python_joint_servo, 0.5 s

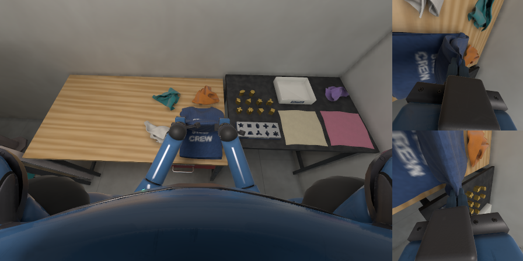R joints -15 -9 109 -13 -60 -71, 521 -142 995, 67 -2 -74, 74 -2 67, 7. L joints -24 -4 105 -17 -62 115, 528 78 995, 67 -1 -74, 74 -2 67, 8. Torso joints 837. Base. Head 0 63. Camera 94 0 1743, 46 0 -89, 0 -100 0
right.servo_j([-0.264, -0.149, 1.908, -0.228, -1.055, -1.241])
right.gripper.move(0.007)
left.servo_j([-0.423, -0.078, 1.840, -0.302, -1.088, 2.013])
left.gripper.move(0.008)
torso.move(0.837)
base.move(0.000, 0.000, 0.000)
head.move(0.001, 1.098)

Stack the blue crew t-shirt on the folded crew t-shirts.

right.servo_j([-0.297, -0.237, 1.894, -0.261, -0.968, -1.174])
right.gripper.move(0.005)
left.servo_j([-0.463, -0.168, 1.830, -0.347, -1.006, 2.093])
left.gripper.move(0.005)
